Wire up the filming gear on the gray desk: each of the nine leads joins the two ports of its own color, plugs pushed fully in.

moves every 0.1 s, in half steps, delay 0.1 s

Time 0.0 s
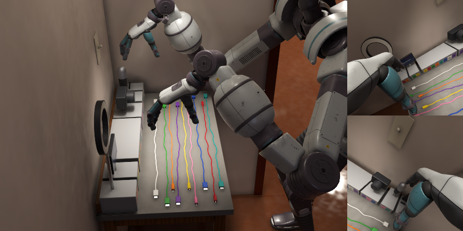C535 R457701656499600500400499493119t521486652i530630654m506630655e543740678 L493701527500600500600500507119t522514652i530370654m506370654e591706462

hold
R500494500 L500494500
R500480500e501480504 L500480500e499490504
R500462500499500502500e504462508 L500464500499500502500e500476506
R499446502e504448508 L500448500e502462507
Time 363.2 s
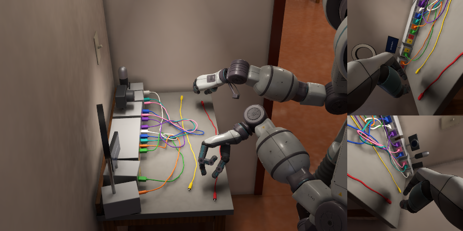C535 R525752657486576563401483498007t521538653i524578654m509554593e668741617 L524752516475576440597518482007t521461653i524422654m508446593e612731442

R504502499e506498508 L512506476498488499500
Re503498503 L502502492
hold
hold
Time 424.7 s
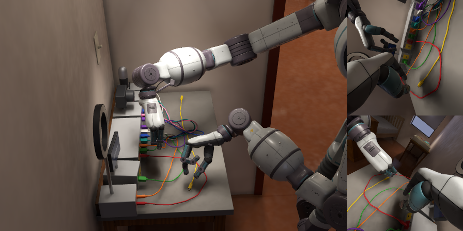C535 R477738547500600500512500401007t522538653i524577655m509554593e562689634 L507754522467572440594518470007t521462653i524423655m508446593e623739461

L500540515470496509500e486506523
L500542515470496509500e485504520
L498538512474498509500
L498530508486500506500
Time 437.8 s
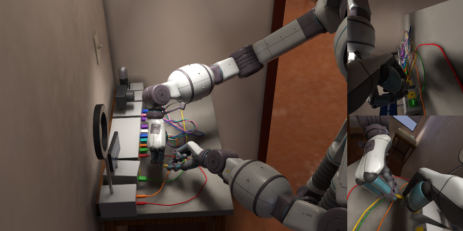C535 R479751531500600492488492401004t521541653i524574655m509556579e568700628 L488753531416554508498511401000t522453653i525432655m509445579e599707412

Ri499501500m500499505
Ri499501500
R498492499t500499500m500499509
R496484501m500500506
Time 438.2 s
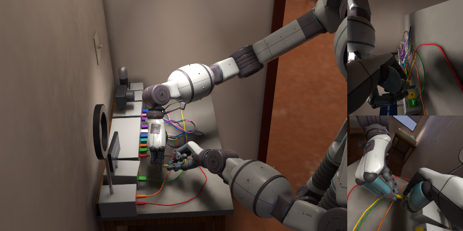C535 R479751531500600492488492401006t521540653i523577655m509554583e568700628 L489753531416554508498511401000t522453653i525432655m509445579e599707412

R494468500500496500500i500501499m499501505
R492458500500492500500m499500503
R487450502500492500500i500501500m500500503
R486454504500492500500
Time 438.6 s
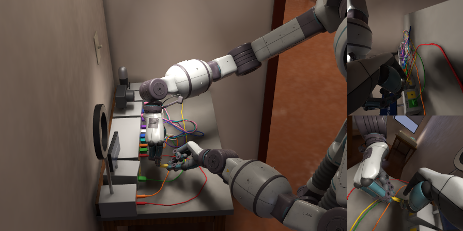C535 R477743531500600492492492401007t521539653i524577654m508555590e566697628 L488753531416554508498511401000t522453653i525432655m509445579e599707412

R491472503500494500500m500500502
hold
hold
hold
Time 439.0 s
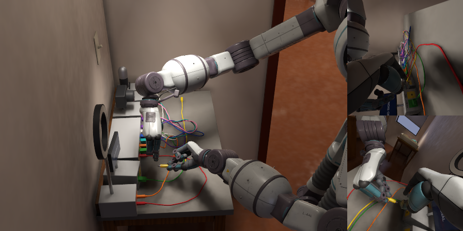C535 R475739531500600492495492400007t521539653i523578655m508554592e563694627 L489753531416554508498511401000t522453653i525432655m509445579e599707412

R500498500
Re508516488
Re518536470
Re522546457
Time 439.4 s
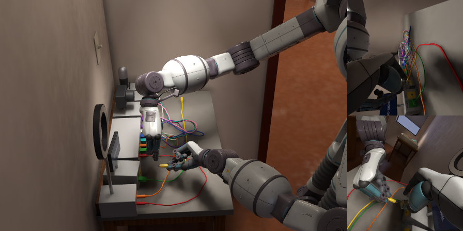C535 R475739532500600492495492400007t521539653i523578655m508554592e565697624 L489753531416554508498511401000t522453653i525432655m509445579e599707412

Re522542450
Re523538448
Re521536446
Re520534443
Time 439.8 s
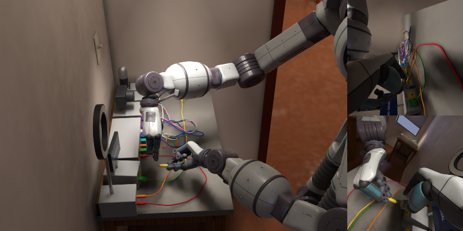C535 R475738532500600491495491401007t521539653i523578655m508554592e570706614 L488753531416554508498511401000t522453653i525432655m509445579e599707412

R503502499e516524457
Re507508479
hold
hold
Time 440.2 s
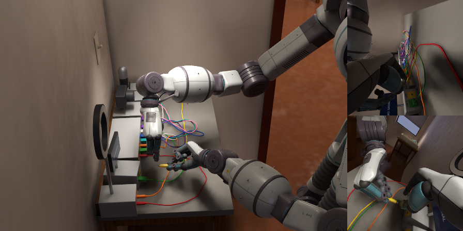C535 R476738532500600492495492400007t521539653i523578655m508554592e572709608 L488753531416554508498511401000t522453653i525432655m509445579e599707412

hold
hold
R499500504
R506502521501508503500 L498500499
R511502543500516506500e533522556 L496502499498502499500
